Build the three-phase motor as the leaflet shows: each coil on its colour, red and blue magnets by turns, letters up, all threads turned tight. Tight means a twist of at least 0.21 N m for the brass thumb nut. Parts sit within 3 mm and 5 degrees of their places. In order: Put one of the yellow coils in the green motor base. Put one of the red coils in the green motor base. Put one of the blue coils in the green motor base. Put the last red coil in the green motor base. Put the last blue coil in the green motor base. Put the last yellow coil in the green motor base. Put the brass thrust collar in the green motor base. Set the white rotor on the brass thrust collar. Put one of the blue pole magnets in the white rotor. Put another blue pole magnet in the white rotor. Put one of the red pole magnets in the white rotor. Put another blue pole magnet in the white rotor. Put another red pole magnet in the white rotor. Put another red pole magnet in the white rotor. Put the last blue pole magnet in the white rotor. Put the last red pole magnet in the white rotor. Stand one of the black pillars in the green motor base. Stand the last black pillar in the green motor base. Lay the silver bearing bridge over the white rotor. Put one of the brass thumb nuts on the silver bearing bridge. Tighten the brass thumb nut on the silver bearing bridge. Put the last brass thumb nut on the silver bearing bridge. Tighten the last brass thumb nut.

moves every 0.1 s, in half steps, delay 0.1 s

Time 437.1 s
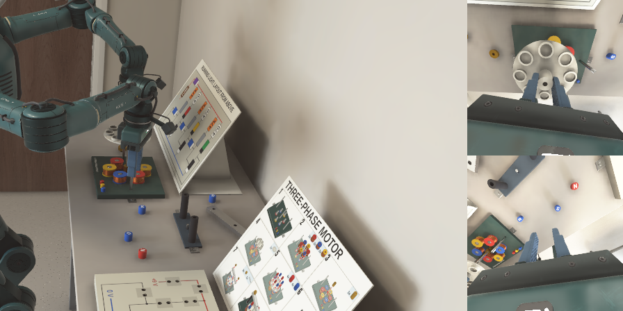C524 R460681616500600502485502401030e422630551 L446685688500600500509500400026e399618744

L505526491
L501522498
L500514500
hold
hold
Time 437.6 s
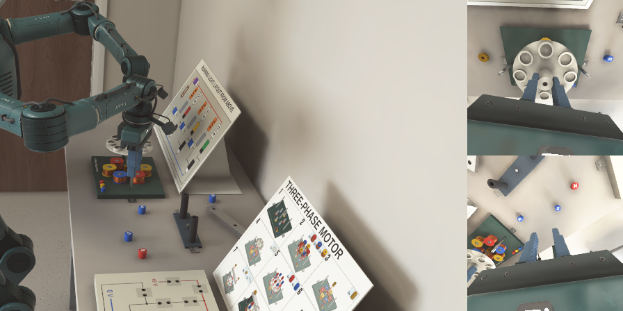C524 R460681616500600502485502401030e422630551 L447690686500600501508501400026e400621743

hold
L499500502
L498502501
L496504501
L498504501
L499506502
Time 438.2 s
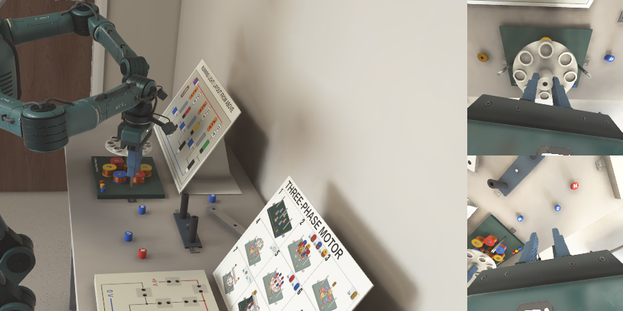C524 R460681616500600502485502401030e422630551 L447691686500600501508501400026e400621743

L500508500
L498510499
L498512499
L500512500
L500510500
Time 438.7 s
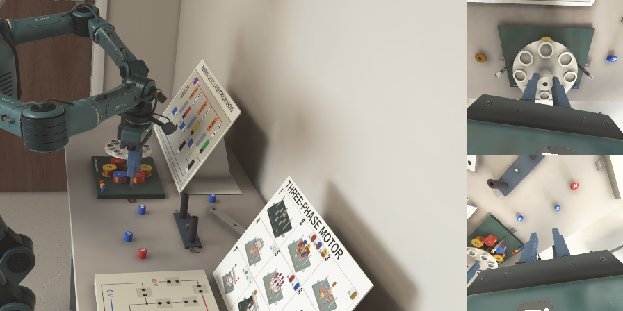C524 R460681616500600502485502401030e422630551 L446694686500600501508501400026e400623743

L500508500
hold
hold
hold
L500510500
L500522500
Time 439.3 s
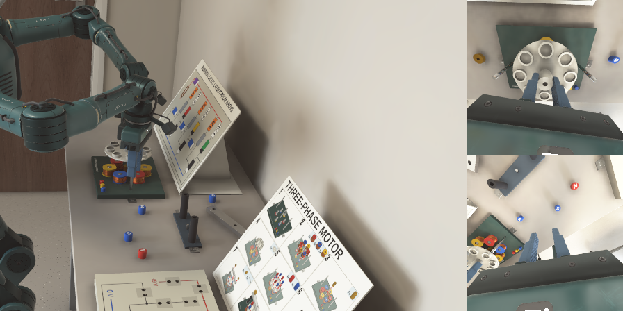C524 R460681616500600502485502401030e422630551 L447695686500600501508501400026e400624743

L500536500
L500542500e506516494
L498538499
L498528499
L500518500
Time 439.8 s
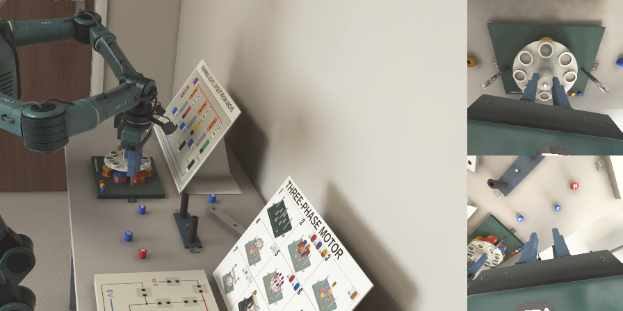C524 R460681616500600502485502401030e422630551 L447704686500600501508501400026e402628743

L500512500
hold
hold
hold
L500500500
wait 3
L500500500500500500510
